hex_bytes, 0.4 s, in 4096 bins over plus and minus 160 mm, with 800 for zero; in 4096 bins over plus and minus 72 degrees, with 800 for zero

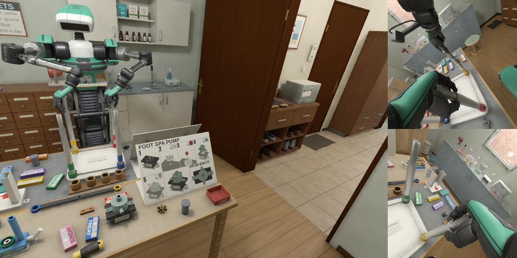R -694 454 1053, 1 100 -1, -59 0 -81, 20, tips 14 27 124, 23 62 125, 6 63 125, -10 43 56, -22 41 51. L -475 451 1160, 0 100 0, 83 0 56, 20, tips 15 -29 124, 24 -63 125, 5 -63 125, -10 -42 56, -22 -41 51. Base. Camera 772, 4 44 90, 100 -8 0

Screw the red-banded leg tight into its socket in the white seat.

7F98028097F3801C18F2F8008008008008008008008008008008008008008008008007F880880A7FACA4F25800800800800800800800800800800800800800800800800800800
